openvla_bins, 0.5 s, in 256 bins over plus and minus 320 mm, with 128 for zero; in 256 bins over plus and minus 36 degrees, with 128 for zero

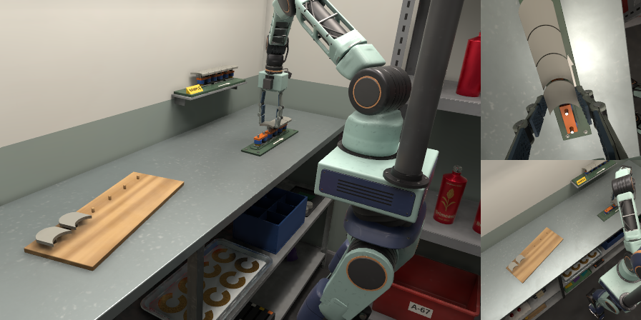R 112 -152 1536, -5 92 38, 86 24 -45, 55. Base. Camera 531, 6 -92 -38

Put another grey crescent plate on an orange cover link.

128 131 129 128 128 128 81 128 128 128
